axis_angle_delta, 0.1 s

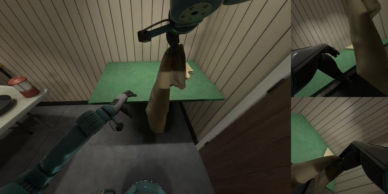R 510 -101 435, 33 -26 -91, 94 0 34, 0, tips 15 37 125, 17 52 126, 6 45 62. L 484 69 167, 39 -45 -80, -86 13 -50, 96, tips 15 10 124, 21 -104 125, 4 -105 125. Base. Head 0 45. Camera 150 0 564, 71 0 -71, 0 -100 0

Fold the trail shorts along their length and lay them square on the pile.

right position: 0.0 0.0 0.1; gripper: 0.0; thumb: 0.5 3.4 -1.7; index: 0.7 -3.3 -1.9; middle: 0.0 0.0 0.0
left position: 0.1 0.1 -1.8; rotation: -0.82 0.57 -0.03 9.7; thumb: 0.0 0.0 0.0; index: 0.0 0.0 0.0; middle: 0.0 0.0 0.0
head: -0.1 0.0
